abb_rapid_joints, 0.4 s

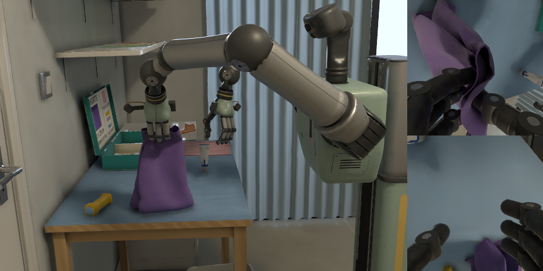R joints 153 63 -124 140 -81 22 25, 400 -292 967, 24 0 -97, -72 67 -17, 53, tips 0 -36 145, 23 35 147, 0 35 147, -23 35 147. L joints 131 18 -118 87 -38 46 -89, 576 -47 1040, 1 -50 -86, 0 -86 50, 2, tips 0 4 142, 23 -5 145, 0 -16 148, -23 -4 144. Torso joints 588. Base. Camera 439 1238 1352, 0 -97 -24, -100 0 -3
T_ROB_R: MoveAbsJ [152.6,62.9,-123.5,140.2,-81.4,21.6,24.7], vmax, fine, tool0;
T_ROB_R: g_MoveTo 53.2;
T_ROB_R: Set_thumb [0.0,-36.3,145.3];
T_ROB_R: Set_index [23.0,34.9,146.8];
T_ROB_R: Set_middle [0.0,34.7,146.7];
T_ROB_R: Set_ring [-23.0,34.9,147.0];
T_ROB_L: MoveAbsJ [130.6,18.2,-118.4,87.0,-38.5,45.5,-89.5], vmax, fine, tool0;
T_ROB_L: g_MoveTo 1.8;
T_ROB_L: Set_thumb [0.0,3.9,142.0];
T_ROB_L: Set_index [23.0,-5.1,144.6];
T_ROB_L: Set_middle [0.0,-15.7,148.2];
T_ROB_L: Set_ring [-23.0,-4.3,144.4];
Set_torso [587.5];
Set_base [0.0,0.0,0.0];

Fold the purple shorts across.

T_ROB_R: g_MoveTo 52.5;
T_ROB_R: Set_thumb [0.0,-35.8,145.3];
T_ROB_R: Set_index [23.0,35.5,146.8];
T_ROB_R: Set_middle [0.0,35.2,146.6];
T_ROB_R: Set_ring [-23.0,35.4,146.9];
T_ROB_L: MoveAbsJ [130.8,18.8,-120.9,88.8,-39.5,44.6,-91.4], vmax, fine, tool0;
T_ROB_L: g_MoveTo 0.0;
T_ROB_L: Set_thumb [0.0,-4.1,137.2];
T_ROB_L: Set_index [23.0,-1.6,143.5];
T_ROB_L: Set_middle [0.0,-1.4,143.0];
T_ROB_L: Set_ring [-23.0,-1.1,142.9];
